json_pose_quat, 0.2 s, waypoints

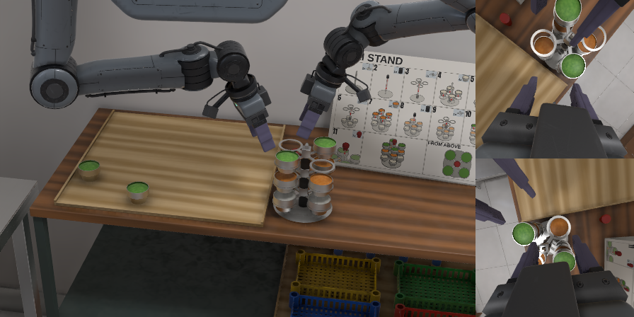R 205 -218 207, 4 34 -94, 99 -12 0, 63. L 155 -121 199, 13 -34 -93, -93 -37 0, 63. Base. Camera -1400 -122 1057, 86 3 -51, 4 -100 2
{"right": {"position": [0.205, -0.218, 0.207], "rotation": [0.114, -0.735, -0.655, -0.130], "gripper": 0.063}, "left": {"position": [0.155, -0.121, 0.199], "rotation": [0.106, 0.812, -0.553, 0.153], "gripper": 0.063}, "base": [0.000, 0.000, 0.000]}

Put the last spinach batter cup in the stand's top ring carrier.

{"right": {"position": [0.198, -0.171, 0.206], "rotation": [0.114, -0.735, -0.656, -0.129]}, "left": {"position": [0.166, -0.071, 0.192], "rotation": [0.113, 0.804, -0.562, 0.160]}}
